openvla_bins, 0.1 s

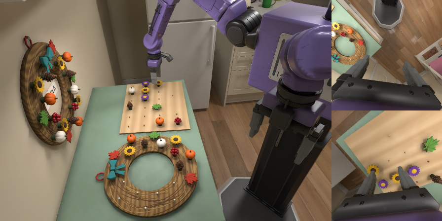R -51 -177 1214, 5 76 64, -26 63 -73, 61. L 241 70 485, 4 76 64, 67 45 -59, 94. Base. Camera 738, -5 -77 -64

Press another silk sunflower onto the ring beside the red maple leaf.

130 122 138 128 128 128 165 128 128 128 128 128 128 255 128 128 128
